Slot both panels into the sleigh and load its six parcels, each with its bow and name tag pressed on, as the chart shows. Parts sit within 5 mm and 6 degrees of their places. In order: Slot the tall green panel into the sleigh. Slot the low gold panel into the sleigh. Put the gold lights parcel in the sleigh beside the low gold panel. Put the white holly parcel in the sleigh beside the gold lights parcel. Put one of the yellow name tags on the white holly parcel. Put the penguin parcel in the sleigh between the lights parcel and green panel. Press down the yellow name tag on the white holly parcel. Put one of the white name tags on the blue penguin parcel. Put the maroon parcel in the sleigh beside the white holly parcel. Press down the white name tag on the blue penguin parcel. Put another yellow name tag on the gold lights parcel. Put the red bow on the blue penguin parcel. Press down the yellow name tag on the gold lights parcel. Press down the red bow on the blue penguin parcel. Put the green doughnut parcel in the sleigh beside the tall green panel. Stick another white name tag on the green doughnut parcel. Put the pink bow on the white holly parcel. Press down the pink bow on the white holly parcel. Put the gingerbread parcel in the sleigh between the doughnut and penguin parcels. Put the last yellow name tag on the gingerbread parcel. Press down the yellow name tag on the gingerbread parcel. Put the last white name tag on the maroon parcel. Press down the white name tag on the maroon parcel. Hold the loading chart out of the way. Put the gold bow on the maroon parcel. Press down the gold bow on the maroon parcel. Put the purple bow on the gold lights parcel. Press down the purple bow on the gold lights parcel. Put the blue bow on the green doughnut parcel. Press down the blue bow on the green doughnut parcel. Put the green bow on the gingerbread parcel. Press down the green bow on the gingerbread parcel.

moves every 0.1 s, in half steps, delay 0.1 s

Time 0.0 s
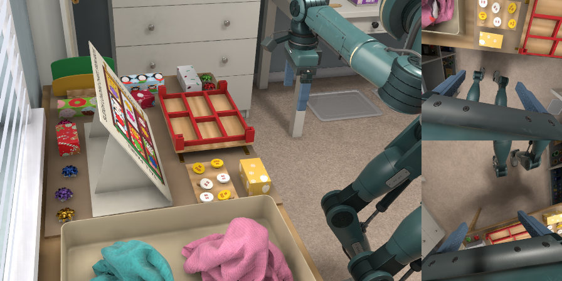C534 R579632587500600501513501401110e627566643 L557643502500600500487499599110e593600437

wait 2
R499500503500504500500
R498498508498508501500
R497496514497514502500
R496496519495518503500
R496496522494522502500e521514517
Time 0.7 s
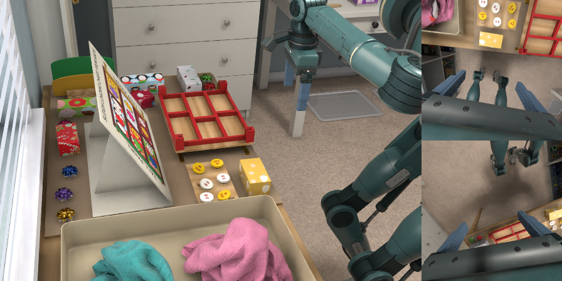C534 R579631589499600499504499400110e629567645 L557643502499600500487499599110e593600437

R495498525494528502500e524514517
R495500528491532501500e526522521
R494500531488536501500e529530524
R496502532487538502500e530536526
R497504531486540500500
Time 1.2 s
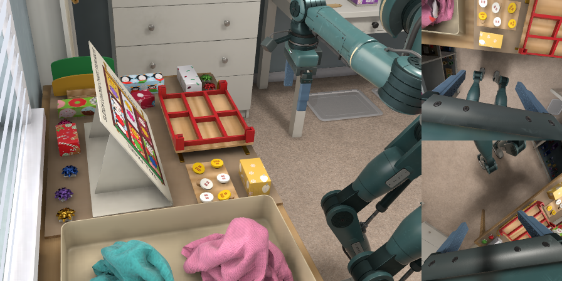C534 R577631597496599490475490404110e635573651 L557643502500600501487499599110e593600437

R497508527484542499500
R496514522482542495500e520552525
R495518518481542494500e515560526
R495520511480542492500e509564523
R492522503479538490500e501562519
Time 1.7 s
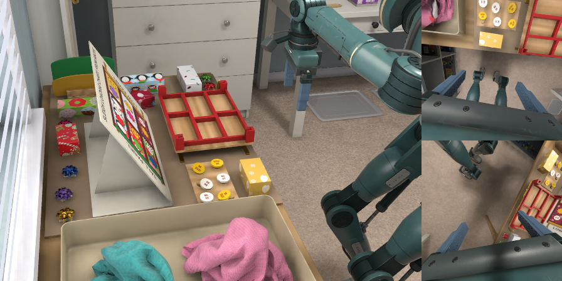C534 R576635603492597476438476425110e642588658 L557643502500600501487499599110e593600437

R491524494478536486500e493566517
R490526485480534485500e482568513
R487526475481530484500e471566508
R486526466482528481500e461558503
R483524458486524480500
